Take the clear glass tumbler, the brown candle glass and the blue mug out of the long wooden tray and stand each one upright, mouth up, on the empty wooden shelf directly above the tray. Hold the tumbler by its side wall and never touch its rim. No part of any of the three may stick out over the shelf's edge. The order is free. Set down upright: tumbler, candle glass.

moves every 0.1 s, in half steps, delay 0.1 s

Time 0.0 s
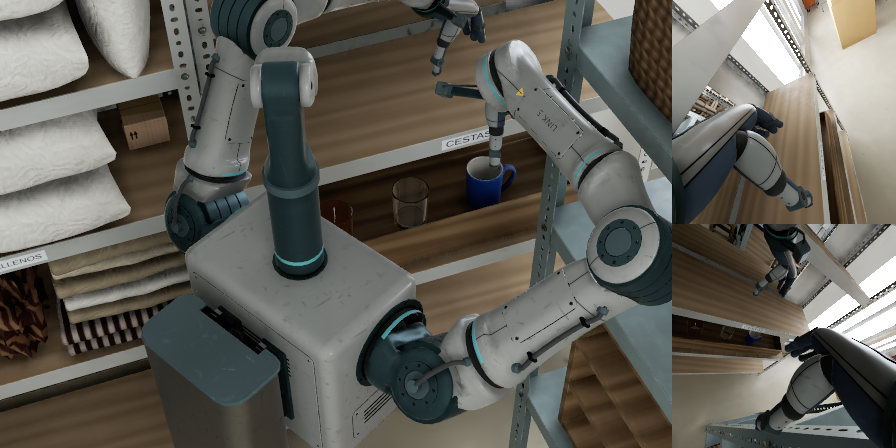C545 R548756549500600500528500596093t515490622i521603619m504605623r487605619l472601598e570707442 L538767615500600500431500428093t515510622i521397619m504395623r487394619l472398598e462693540

hold
R494492491499504504500 L498512494498496499500
R486478477499510511500 L494528485495488497500
R476466463496516516500 L491546475492478494500
R469456454495522520500 L491562465490472492500
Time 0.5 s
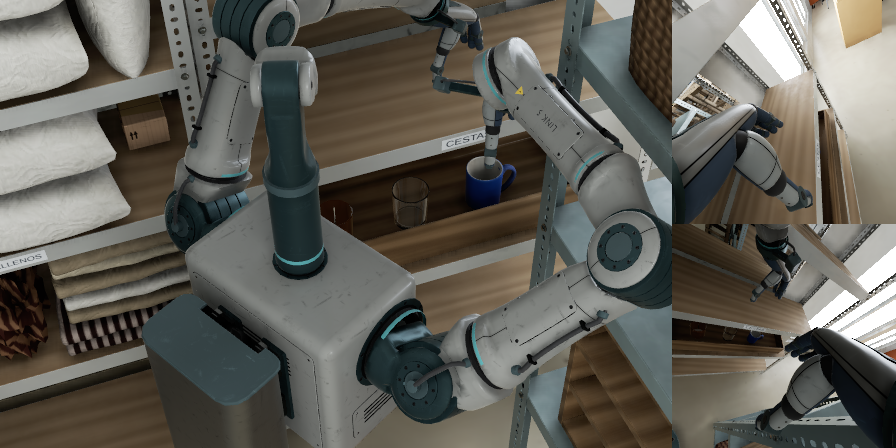C545 R545753546495600499533503594093t515490622i521603619m504605623r487605619l472601598e569706440 L538771612502600497436499423093t515510622i521397619m504395623r487394619l472398598e463692538

R468454449496524522500 L490570461489470490500
R468456449496522524500 L488572462489468490500
R466454449496522524500 L486576462489466490500
R468454451496524522500e503508474 L486578464489468489500
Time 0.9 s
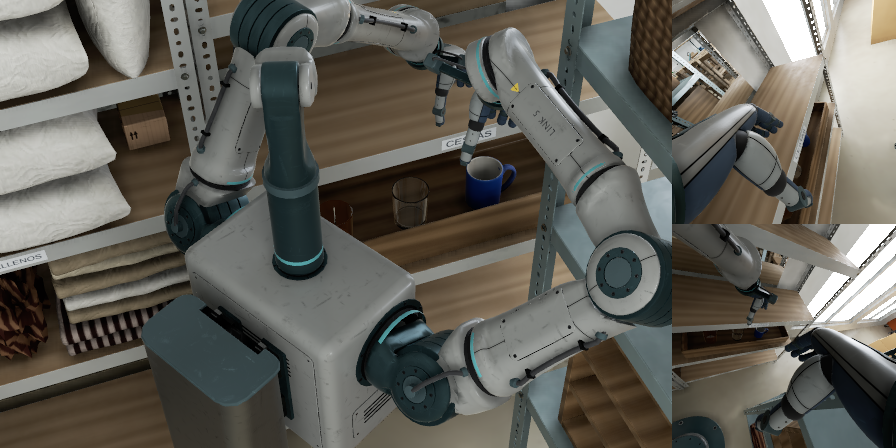C545 R537743534478597499548512587093t515490622i521603619m504605623r487605619l472602598e568705433 L535786604511599490456496411093t515510622i521397619m504395623r487394619l472398598e469693532

R469458452496522522500e510514483 L484580465489468489500
R472462458495520520500e511514487 L482580465489468489500
R478468464494516516500 L483578467489468489500
R482474472495512514500 L480580470491468488500
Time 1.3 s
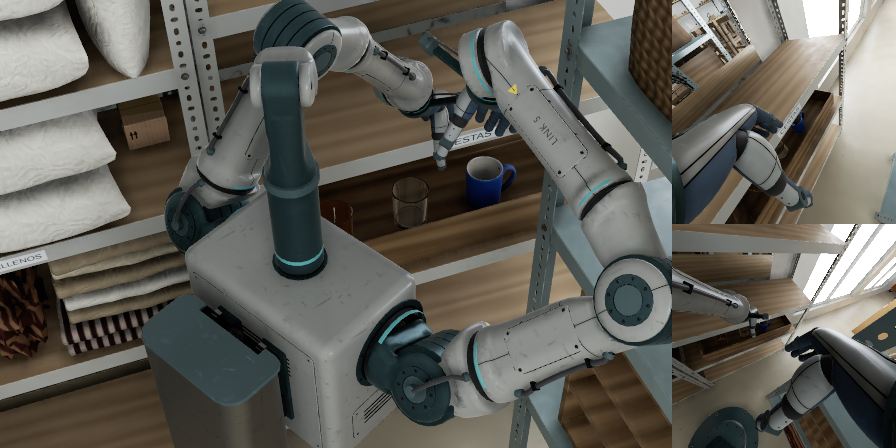C545 R530733524463593501559523577093t515490622i521603619m504605623r487605619l472602598e569707428 L532804596523596486478491403093t515510622i521397619m504395623r487394619l472398598e477695529

R487484483498508509500 L477580475491468490500
R494494493 L475580478491466490500
L477578483493466489500
L475580490495468491500
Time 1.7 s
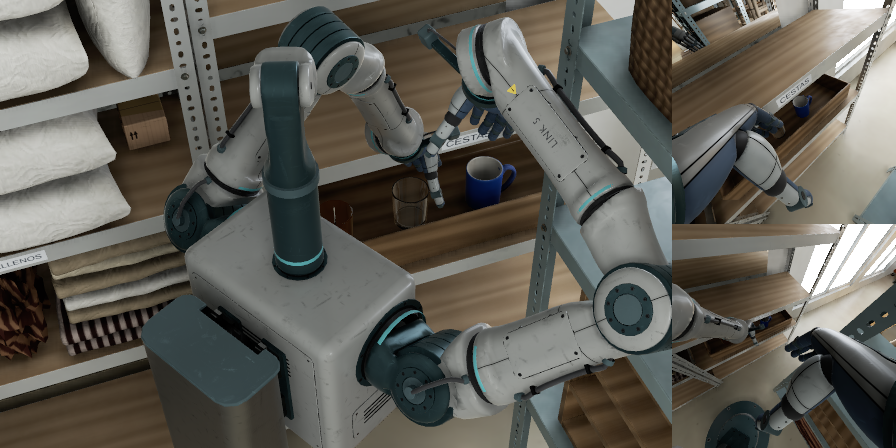C545 R528731521458591502561527574093t515490622i521603619m504605623r487605619l472602598e569708425 L527821590534593486503485401093t515510622i521397619m504395623r487394619l472398598e484701532

L470580496497466490500
L467578501498466492500
L465576507500466494500e523554546
L463574516504464493500e511556557
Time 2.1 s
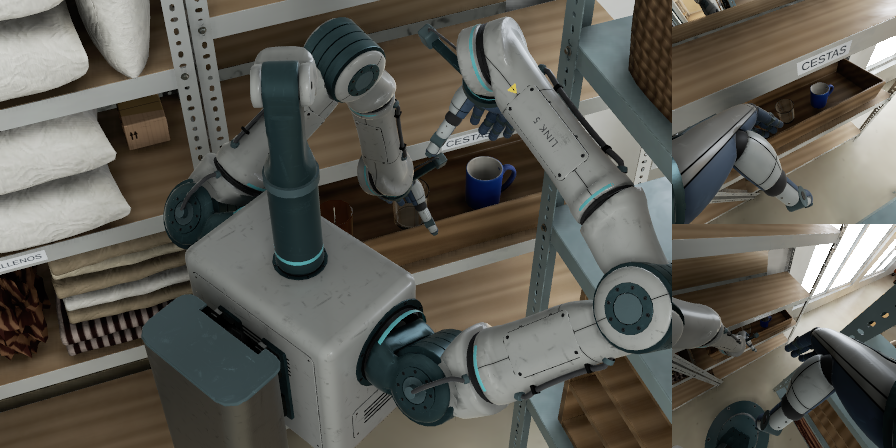C545 R528731521458591501561527574093t515490622i521603619m504605623r487605619l472602598e568707426 L521838590543590494526482405093t515510622i521397619m504395623r487394619l472398598e491711539

L457572524509464494500e509562558
L452568529512466497500e514566544
L450560538515468496500e517568531
R499500498 L449554543518470497500
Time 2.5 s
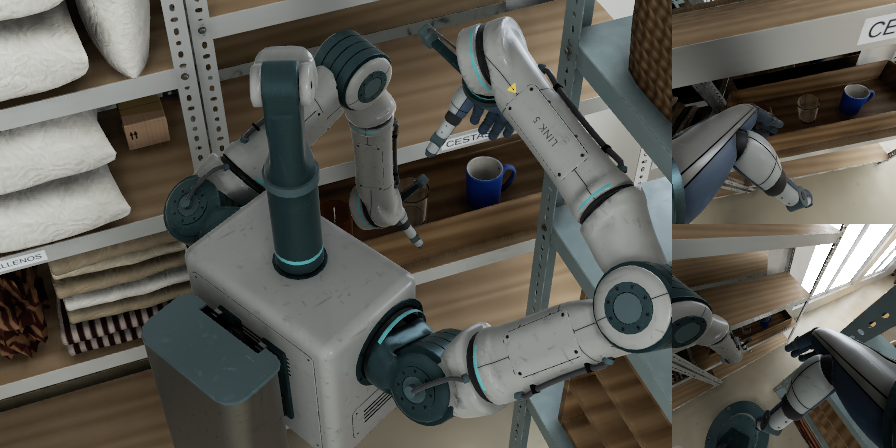C545 R528731521458591501561527574093t515490622i521603619m504605623r487605619l472602598e569707426 L511854596546588513550486415093t515510622i521397619m504395623r487394619l472398598e493725551

L445550548522472496500
L440546555526474495500
L437544558526476495500
L432540564528478497500
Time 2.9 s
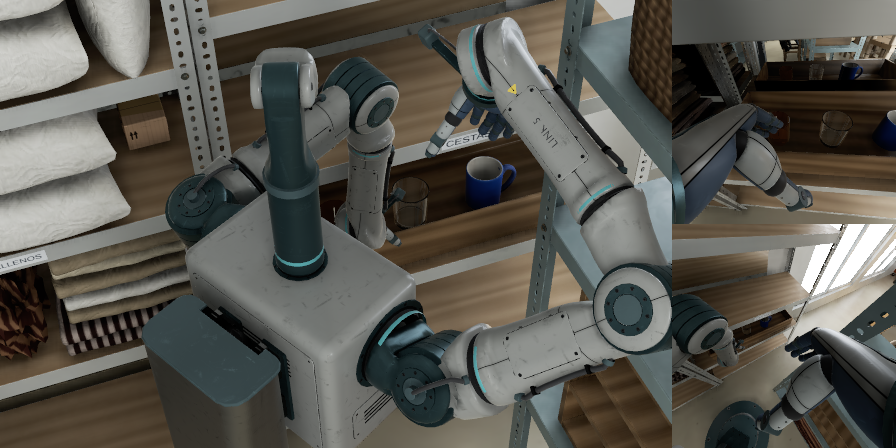C545 R528731521458591501561527574093t515490622i521603619m504605623r487605619l472602598e568708426 L499864609544582537567498426093t515510622i521397619m504395623r487394619l472398598e496741557

L432534564528482497500
L432532562528484495500
L438526556525488493500e485572512
L446522547521492492500
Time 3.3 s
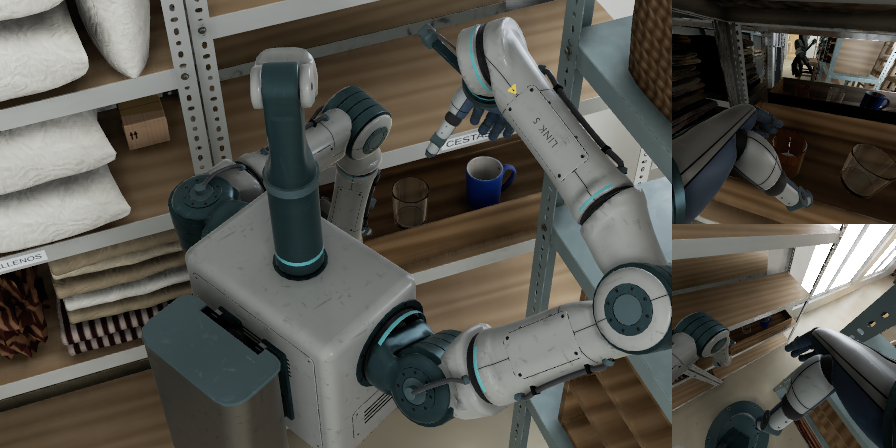C545 R528731521458591501561527574093t515490622i521603619m504605623r487605619l472602598e568708426 L483872624540571558576510436093t515510622i521397619m504395623r487394619l472398598e494758562

L468514529513496494500
L487506512
hold
hold
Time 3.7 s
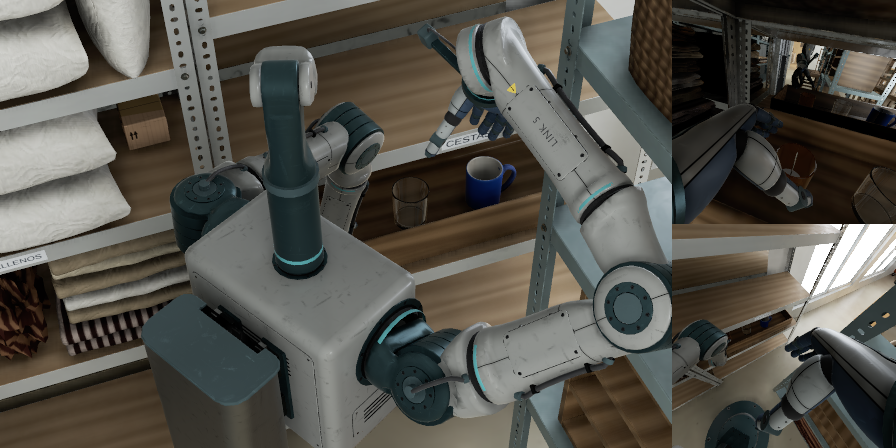C545 R528731521458591501561527574093t515490622i521603619m504605623r487605619l472602598e569707425 L477874629541564565578512439093t515510622i521397619m504395623r487394619l472398598e491767564

L501502502
L497516521495508503500
L495534543491516505500
L492548541485516504500
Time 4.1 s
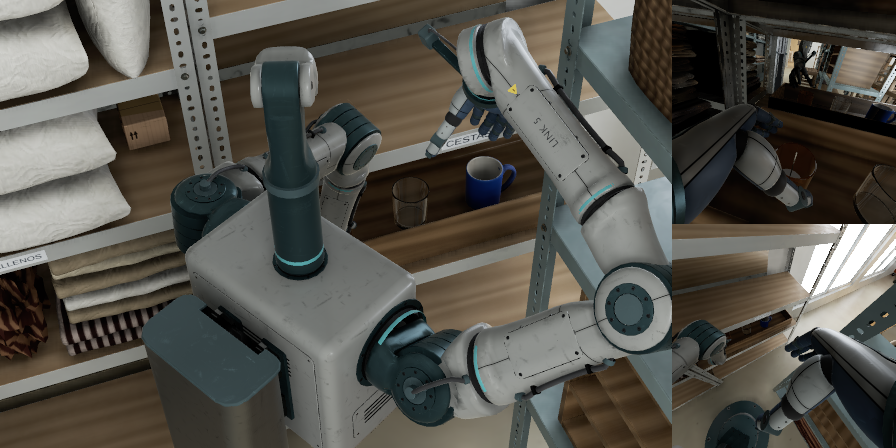C545 R528731521458591501561527574093t515490622i521603619m504605623r487605619l472602598e569707426 L477876632542567562575512436093t515510622i521397619m504395623r487394619l472398598e489768564

L495552528480514503500
L503544520484510500500
L509534516489504499500
L506518509
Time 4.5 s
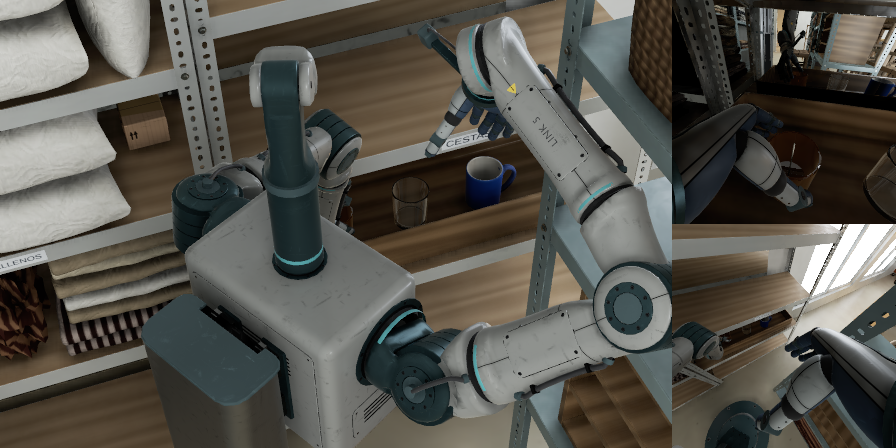C545 R528731521458591501561527574093t515490622i521603619m504605623r487605619l472602598e569707425 L477887638546574549569505428093t515510622i521397619m504395623r487394619l472398598e482775569

L502506501498500501500
hold
hold
Lt500494500i500505502m500506500r500506500l500504502
Lt500488500i500511503m500512500r500512500l500508504
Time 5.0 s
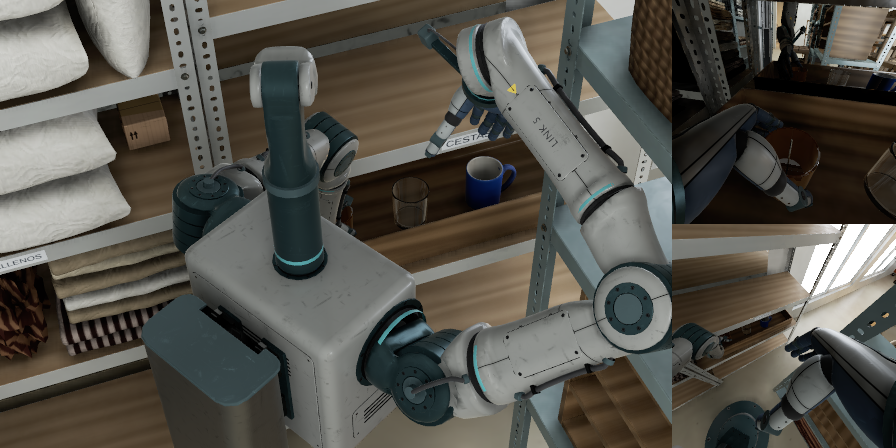C545 R528731521458591501561527574093t515490622i521603619m504605623r487605619l472602598e569707426 L478889639546574548569503428093t515510622i521397619m504395623r487395619l472399598e480776569

Li500511503m500512500r500512500
Lt500489500i500511502m500512500r500511500l500505503
Lt500502500i500509501m500512500r500511500l500506502
Li500497499m500512500r500511500l500507503
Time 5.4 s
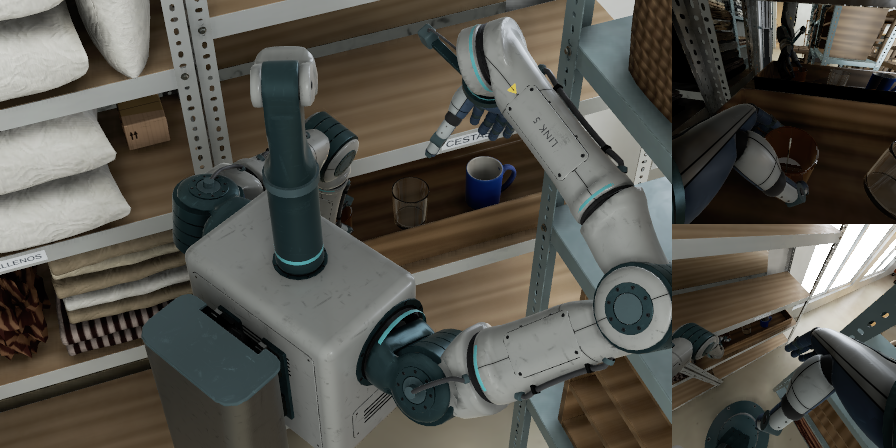C545 R528731521458591501561527574093t515490622i521603619m504605623r487605619l472602598e569707426 L478889639546574548569503428076t515500622i521408622m504410623r488409620l472406603e481776569

Lt500503500m500512500r500511500l501508503
Lt500498500i500505501m500499500r500506500l501508503
Lt500487501i500514502m500499500
Lt500477500i499519501m500501499l500504501
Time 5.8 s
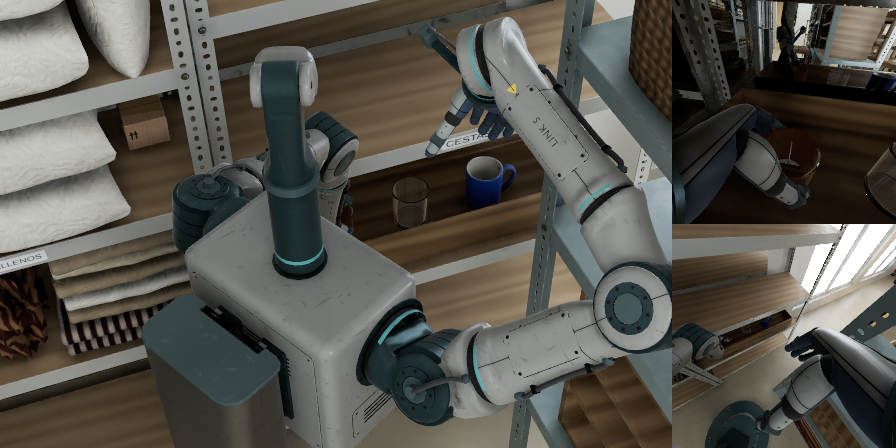C545 R528731521458591501561527574093t515490622i521603619m504605623r487605619l472602598e569707426 L478889639546574548569503428075t515503622i521409622m504416623r488420620l473416606e480776569

L499496498t501473499i499516500m500506499
L504482491504498499500
L507464481508496498500t501474498m500508499r500504499l500502500
L514442467514494498500i500515500r500504499
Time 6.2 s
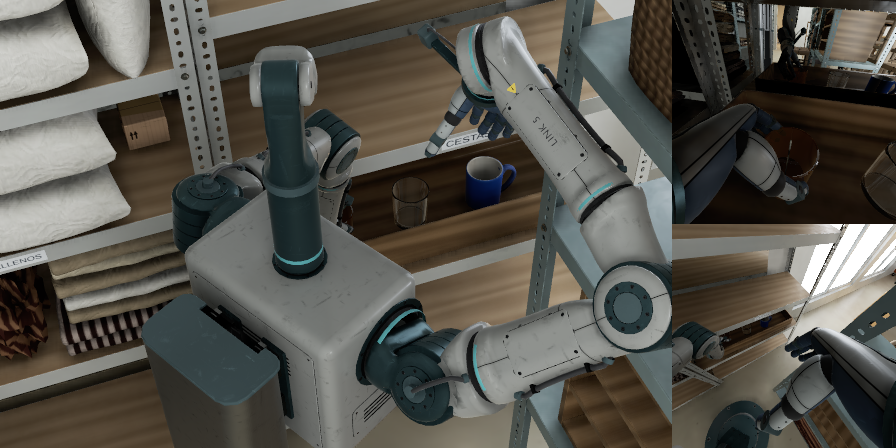C545 R528731521458591501561527574093t515490622i521603619m504605623r487605619l472602598e569707426 L478886638546573550570504429069t515499623i521414623m504415623r488420620l473419606e482775569

L519426454520488497500e555452467
L521414453518484497500
L520410459512480499500
L520422457500476500500
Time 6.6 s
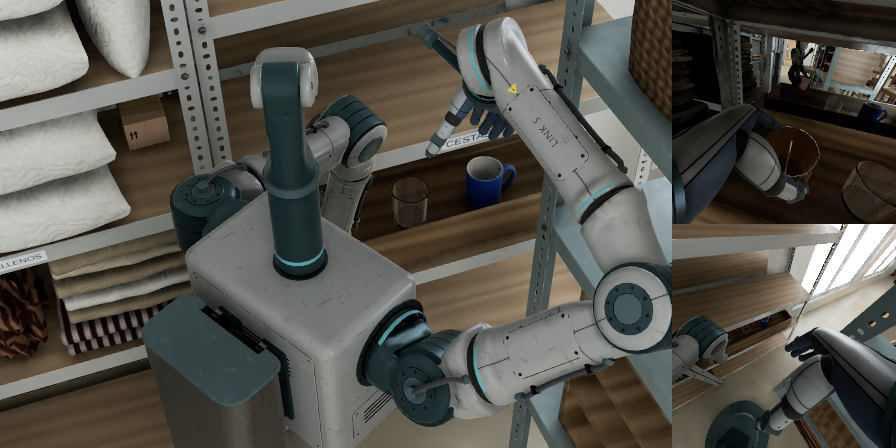C545 R528731521458591501561527574093t515490622i521603619m504605623r487605619l472602598e568708426 L482869629542566562576511436069t515499623i521414623m504416623r487421619l473420606e492764563

L522440451489476499500
L529458436482476496500
L533470421479476497500
L535464414485482498500
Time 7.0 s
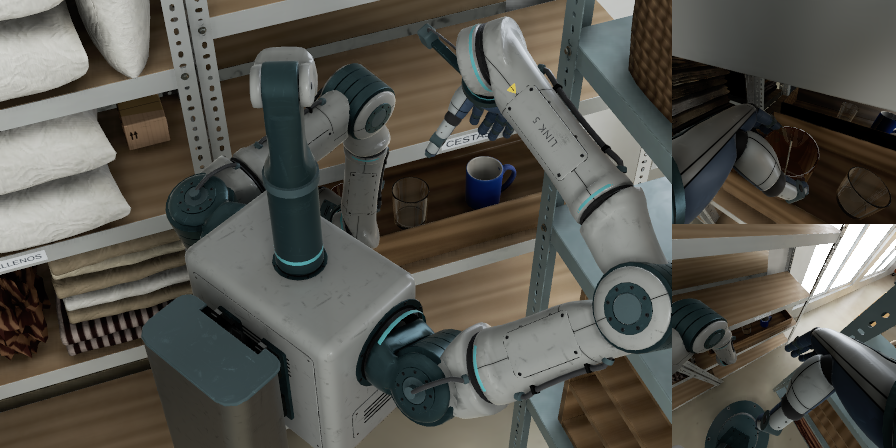C545 R528731521458591501561527574093t515490622i521603619m504605623r487605619l472602598e568708426 L487857616531571563587506451069t515499623i521414623m504416623r487421619l473420606e495746559

L535454414494490500500
L531438423
L526424435498498501500
L523412448498498501500e470416479
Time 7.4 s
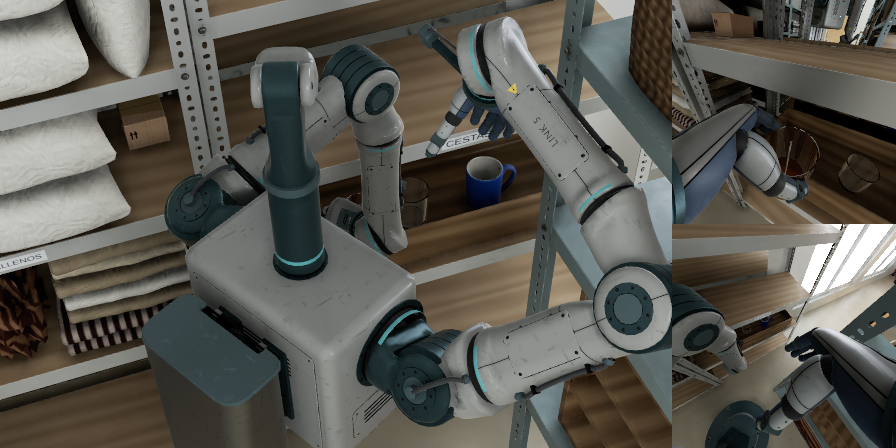C545 R528731521458591501561527574093t515490622i521603619m504605623r487605619l472602598e568708426 L493846599527574562590504457069t515499623i521414623m504416623r487421619l473420606e496732552

L518406460e456414481
L514400474e451410470
L510396483e445414463
L508394492e434416462
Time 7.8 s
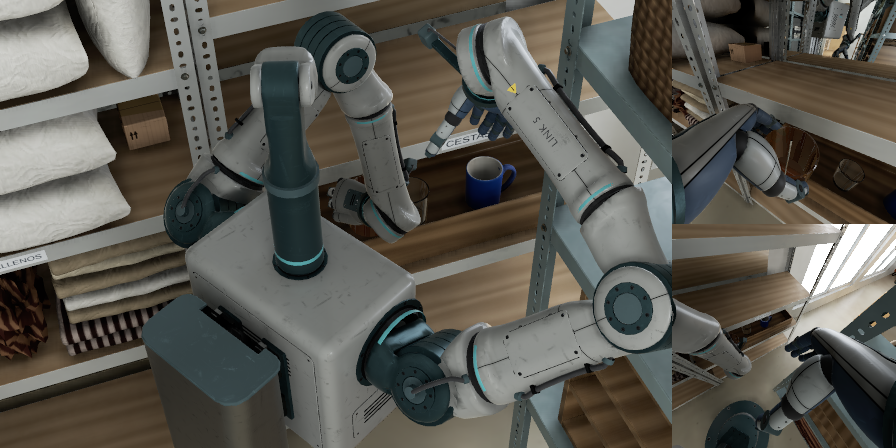C545 R528731521458591501561527574093t515490622i521603619m504605623r487605619l472602598e568708426 L497824591526575561590504457069t515499623i521414623m504416623r487421619l473420606e488713546

L502396501e426426462
L494402518499502498500e423438467
L488416532t500475497e427452474
L479436551502504499500
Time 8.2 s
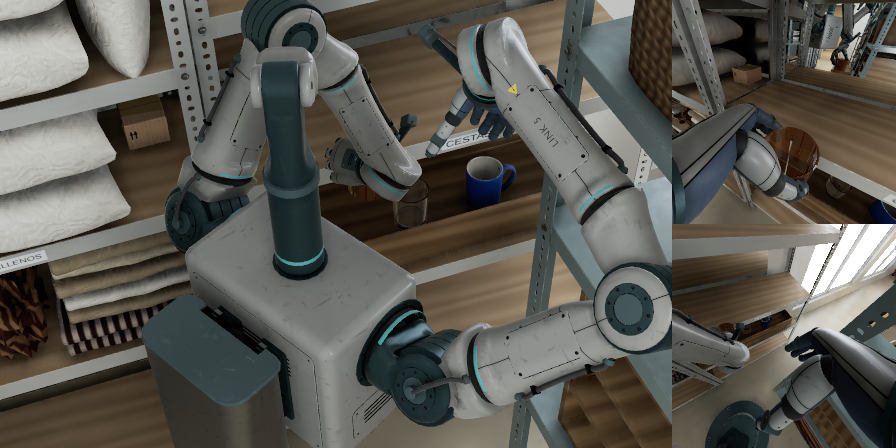C545 R528731521458591501561527574093t515490622i521603619m504605623r487605619l472602598e569708426 L496802593527575561590503456069t515499623i521414623m504416623r487421619l473420606e472696538

L471456570
L465476584500502500500
L458492592500502500500
L460502591e493510527
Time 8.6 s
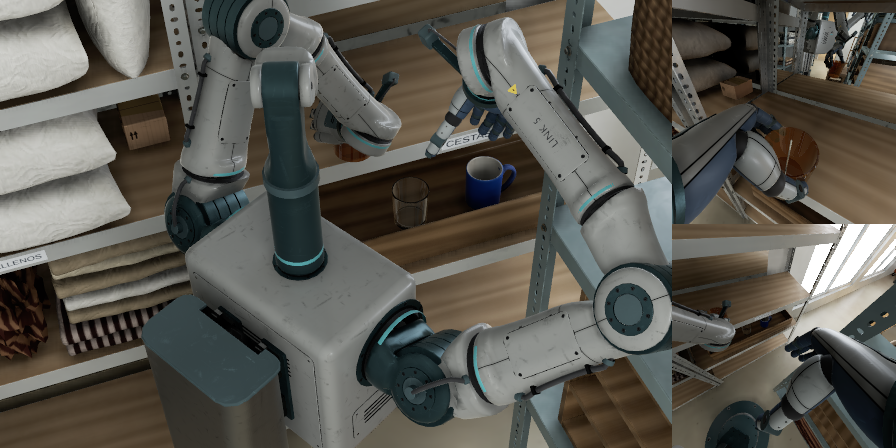C545 R528731521458591501561527574093t515490622i521603619m504605623r487605619l472602598e568708425 L490794608528575560589503454069t515499623i521414623m504415623r487421619l473420606e460691538

L466508582502502499500e505514526
L473512563
L479512547
L490508525
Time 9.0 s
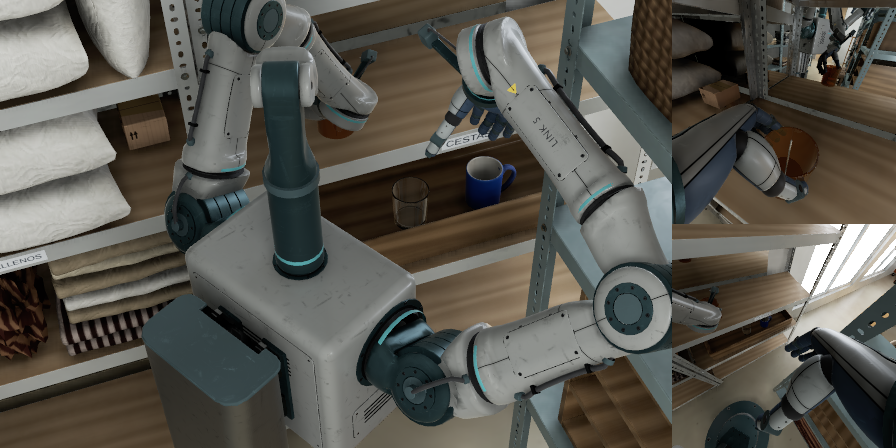C545 R528731521458591501561527574093t515490622i521603619m504605623r487605619l472602598e568708426 L483797625529575560588503453069t514499623i521414623m504415623r487421619l473420606e459694545

hold
hold
hold
hold
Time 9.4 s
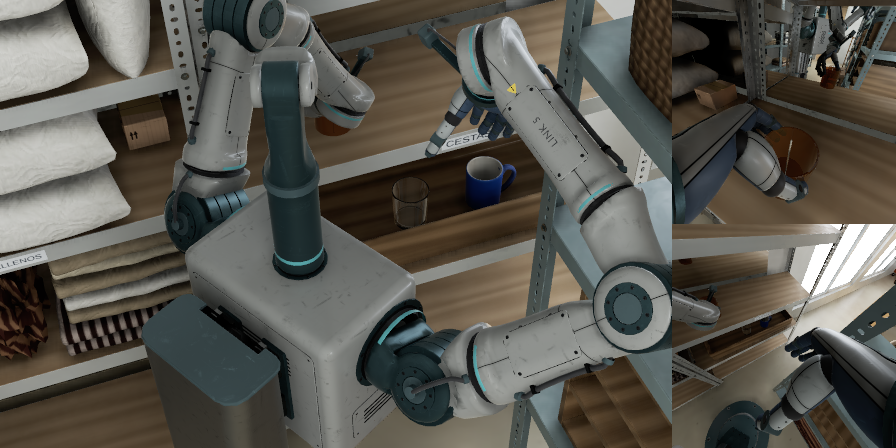C545 R528731521458591501561527574093t515490622i521603619m504605623r487605619l472602598e568708426 L482797627529574560588503453069t514499623i521414623m504415623r487421619l473420606e459695547

L500512500
L500522500
L500522500
L500516500t500482498i500511500m500506499r500502500l500501501
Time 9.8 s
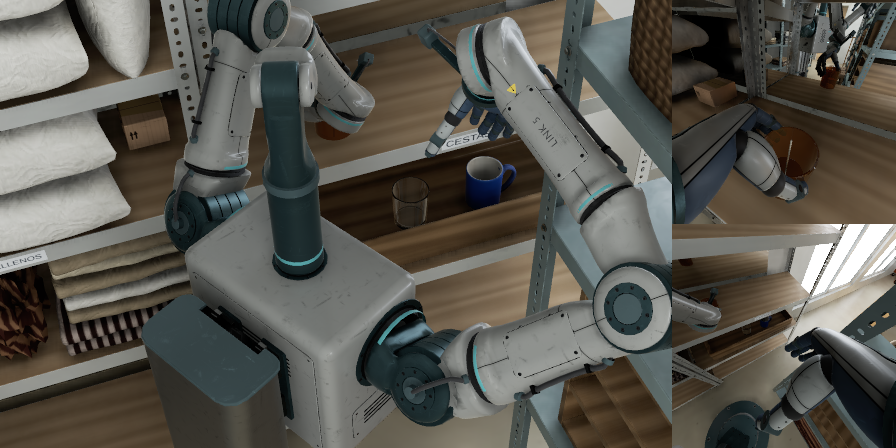C545 R528731521458591501561527574093t515490622i521603619m504605623r487605619l472602598e568708426 L482800627529574560588503453069t514499623i521414623m504415623r487421619l473420606e460696548

Lt500494500i500504500m500502500r500501500l500500501
L499500498t500501500i500499500m500499500r500499500l500499500
L500498500501502502500t499504499i500497500m500497500r500497500l500496499
Lt499505499i500496500m500495500r500495500l500494498
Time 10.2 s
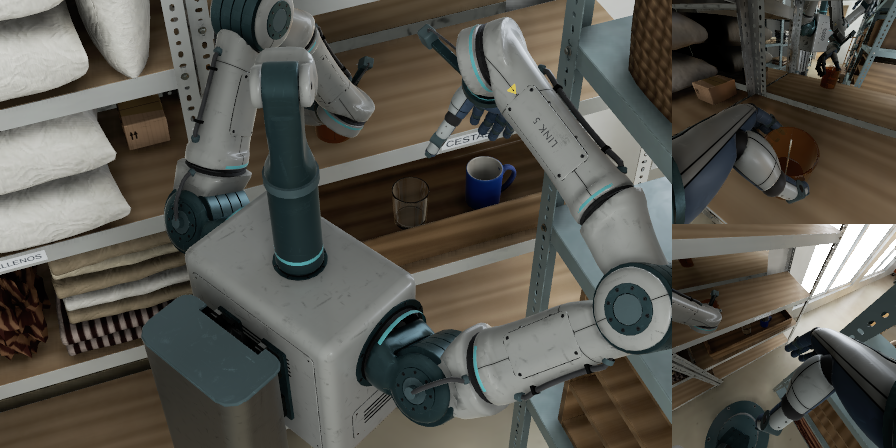C545 R528731521458591501561527574093t515490622i521603619m504605623r487605619l472602598e568708426 L482802627529574560588503453072t515501623i521412622m504414623r487420619l473420607e461697550

L500500500500500500500t500512498i500485497m500483500r500478500l500483494
Lt500512498i500483495m500483500r500478500l499480491
Lt500505500i500488497l499485493
Li500496499r500492499
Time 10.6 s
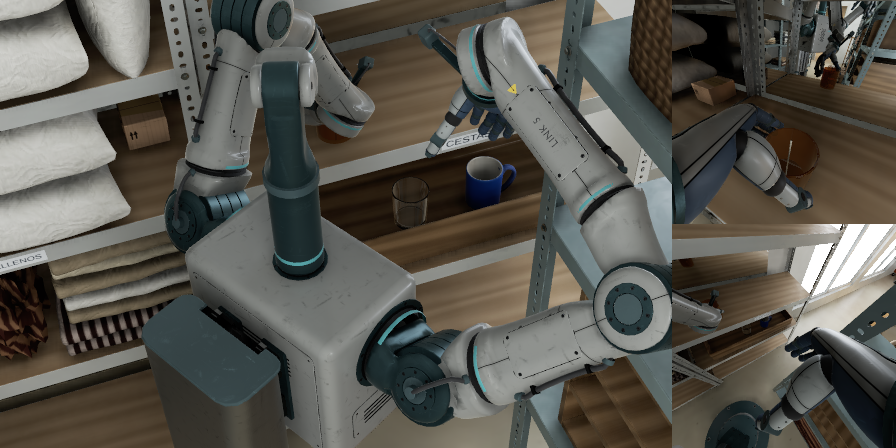C545 R528731521458591501561527574093t515490622i521603619m504605623r487605619l472602598e568708426 L482802627529574560588504453093t515513621i521396619m503398623r487399620l472402600e461697550

Li500501501
L499498496
L489494474l500501501
L483490451502498499500
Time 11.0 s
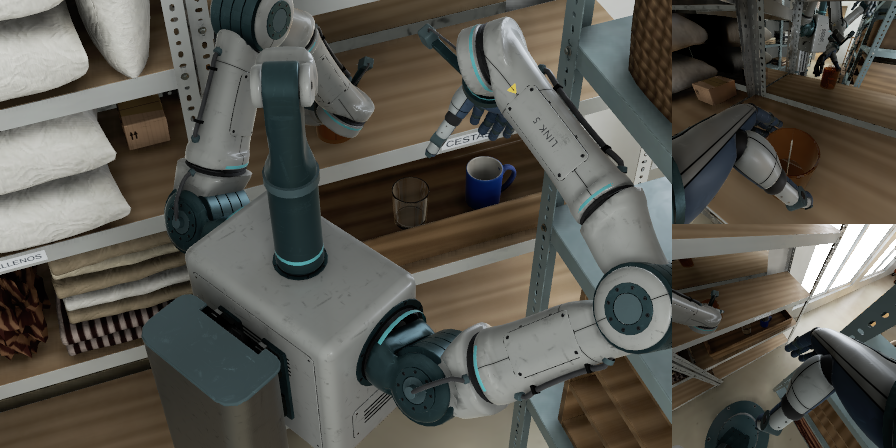C545 R528731521458591501561527574093t515490622i521603619m504605623r487605619l472602598e568708426 L482801626529574560588503453093t514511622i521396619m503396623r487394619l472398598e461697549

L488482439503496497500l500500501
L504472437507492494500
L534462441512490491500
L561456449517492487500
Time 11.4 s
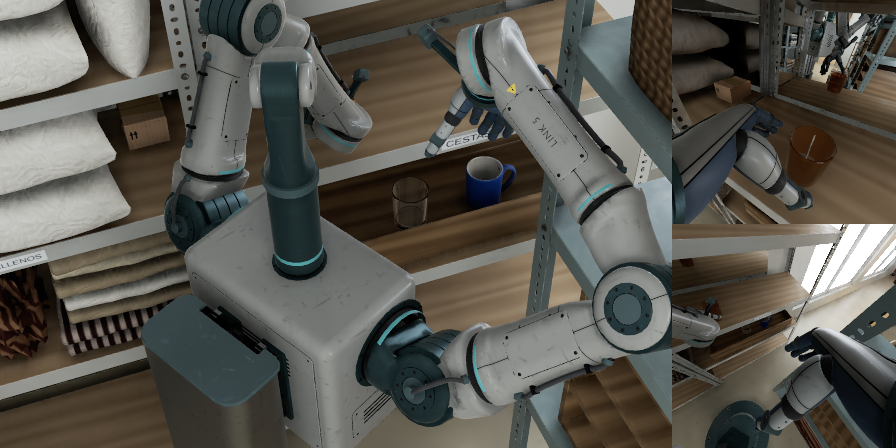C545 R528731521458591501561527574093t515490622i521603619m504605623r487605619l472602598e568708426 L481796613529571565590502457093t514511622i521396619m503396623r487394619l472399599e459692542

L580460458521500484500
L589470468523512486500
L584482480521522486500e540506473
L575490486517528487500
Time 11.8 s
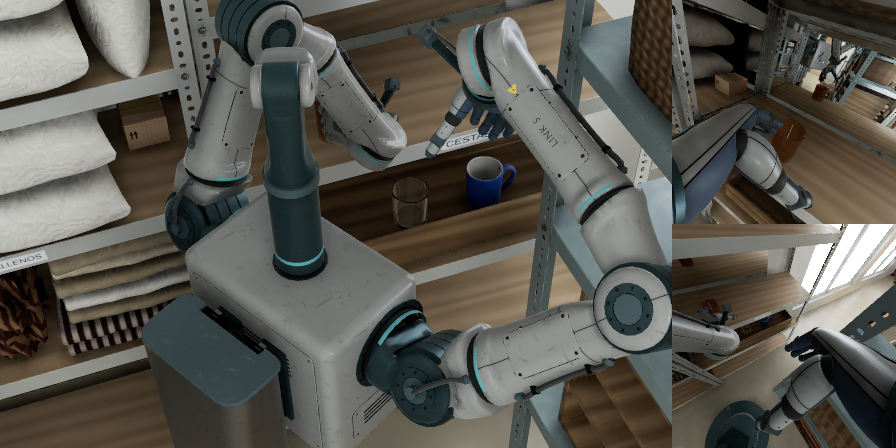C545 R528731521458591501561527574093t515490622i521603619m504605623r487605619l472602598e568708426 L498788605539556573589500453093t515511622i521396619m503396623r487394619l472399599e465691534

L567496488516532490500
L561500490518532489500
L561502490519530487500
L563504487519528485500e539524508
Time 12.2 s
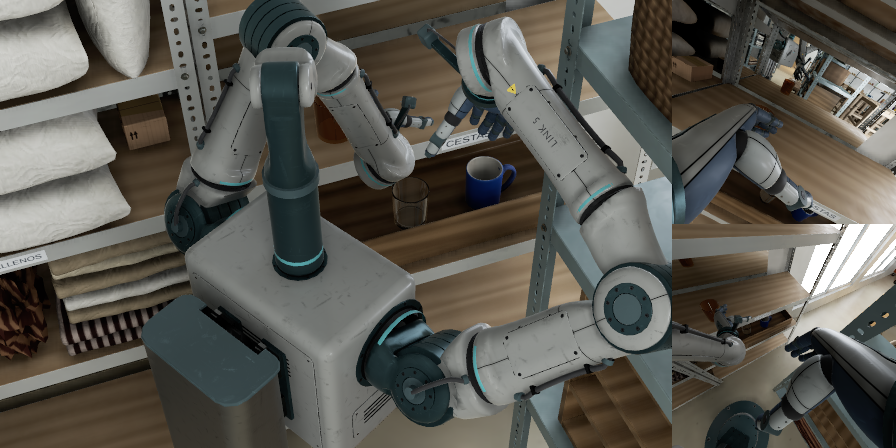C545 R528731521458591501561527574093t515490622i521603619m504605623r487605619l472602598e568708426 L514786602560542569575500434093t515511622i521396619m503396623r487394619l472399599e472693530

L564506485519524485500e534528526
L560506484520520482500e534534532
L552506484518516481500e538534519
L541506483514510484500e536530509
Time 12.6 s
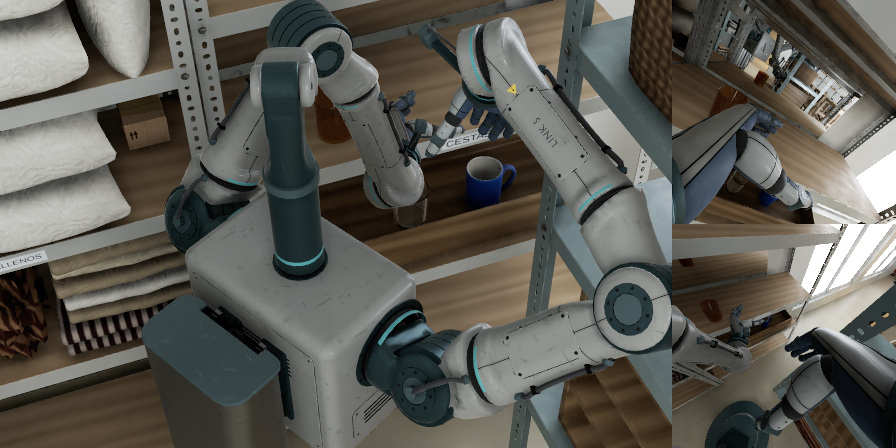C545 R528731521458591501561527574093t515490622i521603619m504605623r487605619l472602598e568708426 L528787599575524562563501423093t515511622i521396619m503396623r487394619l472399599e480699534

L524502487508504492500e520518505
L507500496503502497500
hold
hold
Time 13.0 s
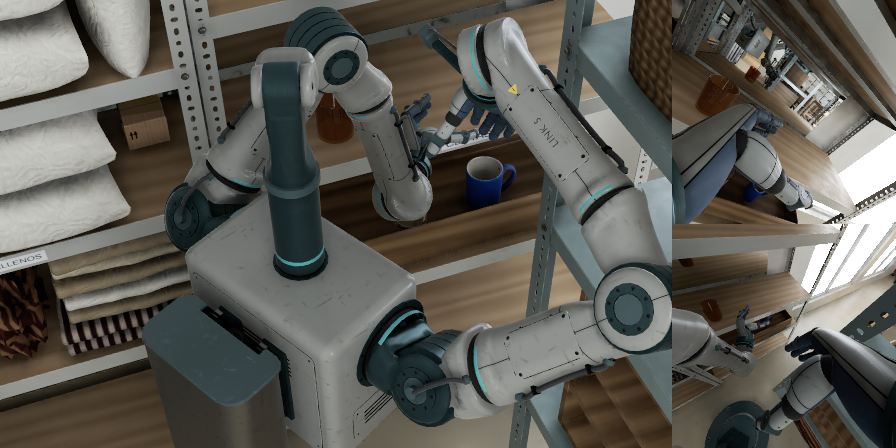C545 R528731521458591501561527574093t515490622i521603619m504605623r487605619l472602598e568708426 L532787597578516560561502421093t515511622i521396619m503396623r487394619l472399599e485704536

hold
hold
R500502500 L500502500
R500506500e500508500 L500506500e500506500
R500514500e500516500 L500514500e500514500
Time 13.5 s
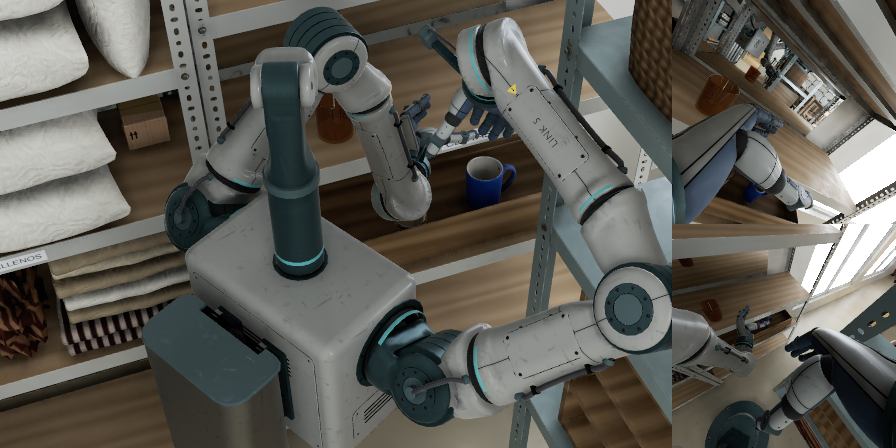C545 R528731521458591501561527574093t515490622i521603619m504605623r487605619l472602598e568708426 L532787597578516560561502421093t515511622i521396619m503396623r487394619l472399599e485704536

R500522500e500524500 L500522500e498522501
R500528500e500530500 L500528500e498528501
R500534500e500536500 L500536500e500534500
R500540500e500540500 L500540500e502540499
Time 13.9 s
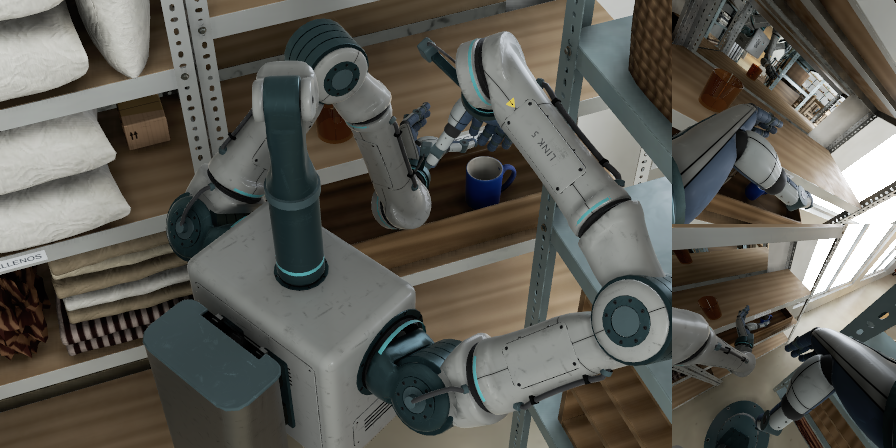C545 R528737521458591501561527574093t515490622i521603619m504605623r487605619l472602598e569713426 L532793597578516560561502421093t515511622i521396619m503396623r487394619l472399599e485709536

R500548500e502542499 L500546500e504546501
R500552500e504544499 L500550500e507548502
R502548501e502542499 L500548500e505546503
R502540501e500540500 L500542500e501542502
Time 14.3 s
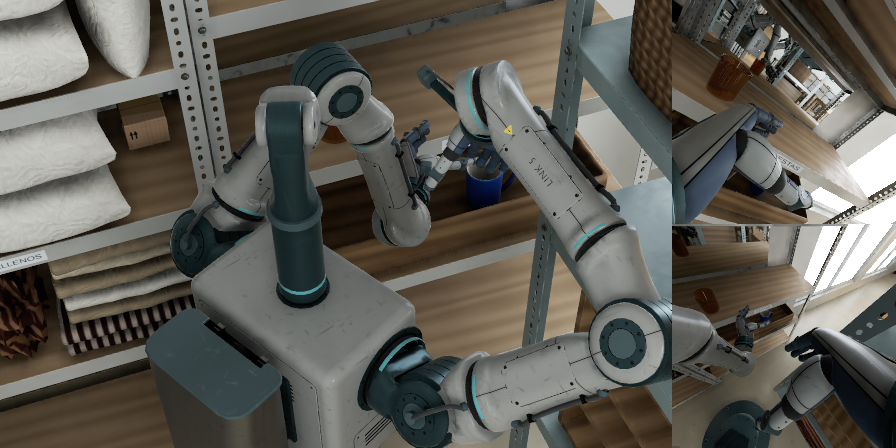C545 R528747521458591501561527574093t515490622i521603619m504605623r487605619l472602598e569722426 L532803597578516560561502420093t515511622i521396619m503396623r487394619l472399599e486718536

R500538500e500540500 L500540500e500540500
R498538499e500540500 L500538500e499538498
R500542500e500542500 L500540500e500540500
R500538500e500540500 L500538500e498540501
